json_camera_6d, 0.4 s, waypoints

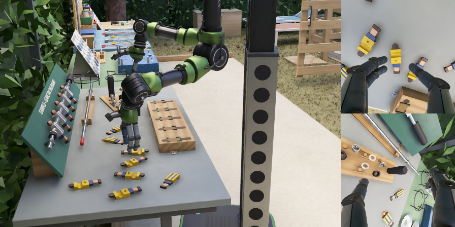R -247 -231 2136, -66 61 43, -56 -79 26, 126, tips 0 -75 146, 12 74 147, -12 74 147. L -147 108 1488, -2 94 33, -44 -31 85, 45, tips 0 32 146, 12 -31 147, -12 -31 147. Base. Camera 1514, -3 -94 -35
{"right": {"position": [-0.247, -0.231, 2.136], "rotation": [-0.498, 0.073, -0.864, -0.561, -0.787, 0.256], "gripper": 0.126, "thumb": [0.000, -0.075, 0.146], "index": [0.012, 0.074, 0.147], "middle": [-0.012, 0.074, 0.147]}, "left": {"position": [-0.147, 0.108, 1.488], "rotation": [-0.900, 0.132, -0.415, -0.435, -0.307, 0.846], "gripper": 0.045, "thumb": [0.000, 0.032, 0.146], "index": [0.012, -0.031, 0.147], "middle": [-0.012, -0.031, 0.147]}, "base": [0.000, 0.000, 0.000]}

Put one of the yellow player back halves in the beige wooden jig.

{"right": {"position": [-0.247, -0.231, 2.135], "rotation": [-0.498, 0.074, -0.864, -0.562, -0.787, 0.256], "gripper": 0.126, "thumb": [0.000, -0.075, 0.146], "index": [0.012, 0.074, 0.147], "middle": [-0.012, 0.074, 0.147]}, "left": {"position": [-0.132, 0.139, 1.488], "rotation": [-0.854, 0.205, -0.478, -0.520, -0.284, 0.806], "gripper": 0.046, "thumb": [0.000, 0.032, 0.146], "index": [0.012, -0.031, 0.147], "middle": [-0.012, -0.031, 0.147]}, "base": [0.000, 0.000, 0.000]}
